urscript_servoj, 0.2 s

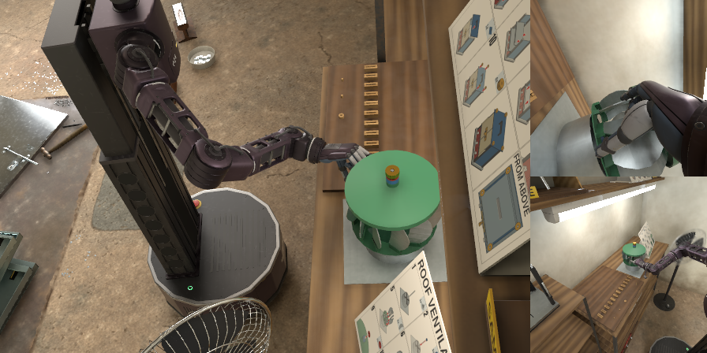R joints 64 59 -101 101 -22 -71 88, 574 -340 130, 54 -55 -64, 79 8 60, 61, tips 13 -11 103, 13 88 104, 6 37 63, -8 34 56, -18 32 50. Torso joints 761. Base. Camera 531 -1294 1356, -13 62 -77, 98 -2 -18
servoj([1.1225, 1.0257, -1.7625, 1.7684, -0.3919, -1.2450, 1.5440])
rq_move(63)
set_thumb([0.013, -0.011, 0.103])
set_index([0.013, 0.088, 0.104])
set_middle([0.006, 0.037, 0.063])
set_ring([-0.008, 0.034, 0.056])
set_little([-0.018, 0.032, 0.050])
set_torso([0.761])
set_base([0.000, 0.000, 0.0000])

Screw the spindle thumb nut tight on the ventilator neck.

servoj([1.1228, 1.0336, -1.7641, 1.7750, -0.3975, -1.2362, 1.5460])
rq_move(64)
set_index([0.013, 0.089, 0.104])
